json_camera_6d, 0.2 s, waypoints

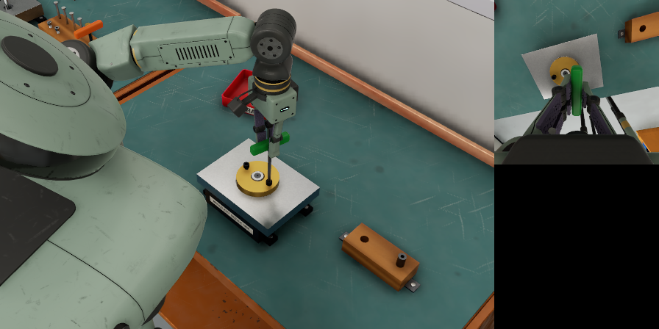R 45 -38 1163, 1 70 71, 51 61 -61, 14. Base. Camera 1006, -1 -69 -72
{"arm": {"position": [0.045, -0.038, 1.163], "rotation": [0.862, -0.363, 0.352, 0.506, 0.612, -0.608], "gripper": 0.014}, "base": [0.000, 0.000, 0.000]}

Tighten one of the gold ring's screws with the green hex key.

{"arm": {"position": [0.045, -0.043, 1.157], "rotation": [0.824, -0.408, 0.393, 0.566, 0.587, -0.578], "gripper": 0.000}, "base": [0.000, 0.000, 0.000]}
